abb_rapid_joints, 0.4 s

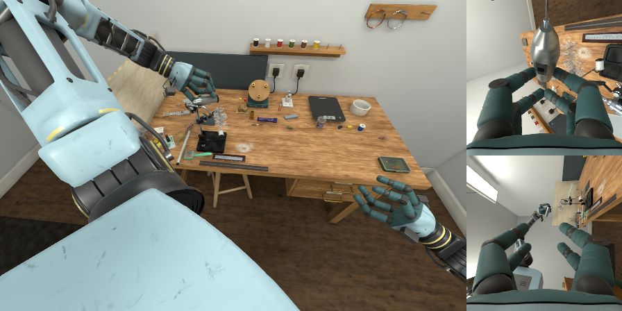R joints 82 22 -131 60 -137 -79 45, 505 7 244, -15 97 18, -5 17 -98, 45, tips 18 -30 131, 19 30 131, -19 30 131, -19 -30 131. L joints 7 131 -60 94 26 64 49, 376 517 314, 60 -55 -58, -31 51 -80, 20, tips 19 19 131, 19 -18 131, -19 -5 127, -19 6 127. Torso joints 725. Camera 101 60 659, 39 48 -79, 78 -63 0
T_ROB_R: MoveAbsJ [82.0,21.8,-130.8,59.8,-137.3,-78.7,45.0], vmax, fine, tool0;
T_ROB_R: g_MoveTo 44.6;
T_ROB_R: Set_thumb [18.4,-30.4,131.0];
T_ROB_R: Set_index [18.6,30.4,131.3];
T_ROB_R: Set_middle [-18.6,30.1,131.4];
T_ROB_R: Set_ring [-18.6,-30.1,130.9];
T_ROB_L: MoveAbsJ [7.0,131.4,-59.7,94.2,25.7,64.3,49.3], vmax, fine, tool0;
T_ROB_L: g_MoveTo 20.4;
T_ROB_L: Set_thumb [18.7,18.6,130.8];
T_ROB_L: Set_index [18.6,-18.0,131.0];
T_ROB_L: Set_middle [-18.6,-5.4,126.9];
T_ROB_L: Set_ring [-18.6,5.7,126.8];
Set_torso [725.4];

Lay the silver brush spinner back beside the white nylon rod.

T_ROB_R: MoveAbsJ [82.0,23.1,-131.2,60.5,-137.7,-79.5,44.6], vmax, fine, tool0;
T_ROB_R: g_MoveTo 44.7;
T_ROB_R: Set_thumb [18.6,-31.1,130.9];
T_ROB_R: Set_index [18.6,30.3,131.3];
T_ROB_R: Set_middle [-18.6,30.7,131.4];
T_ROB_R: Set_ring [-18.6,-30.9,130.9];
T_ROB_L: MoveAbsJ [12.9,128.7,-75.2,82.8,29.2,62.3,39.3], vmax, fine, tool0;
T_ROB_L: g_MoveTo 5.3;
T_ROB_L: Set_thumb [18.7,2.6,124.8];
T_ROB_L: Set_index [20.6,7.0,119.9];
T_ROB_L: Set_middle [-18.6,4.6,121.9];
T_ROB_L: Set_ring [-18.6,-5.3,120.8];
